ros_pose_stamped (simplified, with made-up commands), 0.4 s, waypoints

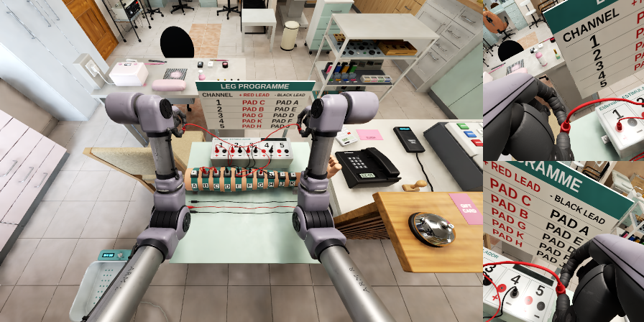R 621 -217 1116, -5 20 -98, 100 -5 -6, 1, tips 15 34 108, 22 55 110, 5 45 64, -12 43 56, -28 40 51. L 620 217 1115, -5 -20 -98, -100 -4 6, 1, tips 15 -35 108, 22 -56 109, 5 -45 64, -12 -42 57, -28 -40 52. Base. Head 0 60. Camera 226 0 1579, 50 0 -87, 0 -100 0
right_pose: {position: {x: 0.6210, y: -0.2173, z: 1.1162}, orientation: {x: -0.723, y: -0.683, z: -0.052, w: 0.090}}
right_gripper: {position: 0.0007}
right_thumb: {thumb_x: 0.0151, thumb_y: 0.0343, thumb_z: 0.1085}
right_index: {index_x: 0.0216, index_y: 0.0553, index_z: 0.1101}
right_middle: {middle_x: 0.0050, middle_y: 0.0446, middle_z: 0.0638}
right_ring: {ring_x: -0.0117, ring_y: 0.0427, ring_z: 0.0565}
right_little: {little_x: -0.0277, little_y: 0.0402, little_z: 0.0514}
left_pose: {position: {x: 0.6198, y: 0.2168, z: 1.1149}, orientation: {x: 0.718, y: -0.688, z: 0.051, w: 0.090}}
left_gripper: {position: 0.0006}
left_thumb: {thumb_x: 0.0151, thumb_y: -0.0349, thumb_z: 0.1076}
left_index: {index_x: 0.0217, index_y: -0.0564, index_z: 0.1094}
left_middle: {middle_x: 0.0050, middle_y: -0.0447, middle_z: 0.0639}
left_ring: {ring_x: -0.0117, ring_y: -0.0424, ring_z: 0.0568}
left_little: {little_x: -0.0277, little_y: -0.0403, little_z: 0.0520}
base: {forward: 0.0000, left: 0.0000, turn_left: 0.000}
head: {pan: 0.002, tilt: 1.048}

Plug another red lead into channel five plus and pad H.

right_pose: {position: {x: 0.6214, y: -0.2173, z: 1.1166}, orientation: {x: -0.723, y: -0.683, z: -0.052, w: 0.090}}
right_gripper: {position: 0.0000}
right_thumb: {thumb_x: 0.0170, thumb_y: 0.0389, thumb_z: 0.1069}
right_index: {index_x: 0.0216, index_y: 0.0506, index_z: 0.1077}
right_middle: {middle_x: 0.0050, middle_y: 0.0446, middle_z: 0.0639}
right_ring: {ring_x: -0.0118, ring_y: 0.0427, ring_z: 0.0565}
right_little: {little_x: -0.0278, little_y: 0.0402, little_z: 0.0515}
left_pose: {position: {x: 0.6202, y: 0.2167, z: 1.1153}, orientation: {x: 0.718, y: -0.688, z: 0.051, w: 0.090}}
left_gripper: {position: 0.0003}
left_thumb: {thumb_x: 0.0159, thumb_y: -0.0383, thumb_z: 0.1060}
left_index: {index_x: 0.0217, index_y: -0.0532, index_z: 0.1077}
left_middle: {middle_x: 0.0050, middle_y: -0.0444, middle_z: 0.0634}
left_ring: {ring_x: -0.0118, ring_y: -0.0423, ring_z: 0.0569}
left_little: {little_x: -0.0278, little_y: -0.0402, little_z: 0.0521}
head: {pan: 0.005, tilt: 1.048}
